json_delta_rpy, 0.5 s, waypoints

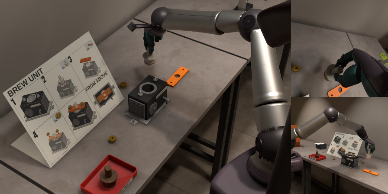R 750 -90 156, 1 0 -100, 90 -43 1, 13, tips 15 33 124, 24 62 125, 6 62 125, -10 41 57, -21 40 52. Base. Camera -381 792 1167, 60 -45 -66, -61 -79 0

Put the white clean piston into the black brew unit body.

{"arm": {"position": {"x": -91.3, "y": 76.5, "z": 53.8}, "rotation": {"roll": 0.1, "pitch": 0.7, "yaw": -6.3}, "grip": 0.00, "thumb": {"thumb_x": 2.0, "thumb_y": 21.4, "thumb_z": -8.5}, "index": {"index_x": -2.1, "index_y": -12.9, "index_z": -4.9}, "middle": {"middle_x": -0.5, "middle_y": -10.3, "middle_z": -4.1}, "ring": {"ring_x": -0.4, "ring_y": 2.4, "ring_z": -1.7}, "little": {"little_x": -0.2, "little_y": 1.5, "little_z": -1.5}}, "base": {"forward": 0.1, "left": 0.0, "turn_left": 0.0}}
